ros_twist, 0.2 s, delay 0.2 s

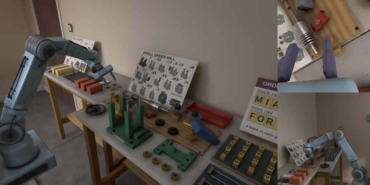R 571 -74 967, 9 -66 -75, -81 39 -44, 45. Base. Camera -3 -911 1369, 64 64 -42, 70 -71 -1

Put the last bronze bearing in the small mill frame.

twist: {linear: {x: 0.041, y: 0.054, z: -0.083}, angular: {x: -0.13, y: 0.97, z: 0.68}}
gripper: {position: 0.045}
cmd_vel: {linear: {x: 0.000, y: 0.000}, angular: {z: 0.00}}
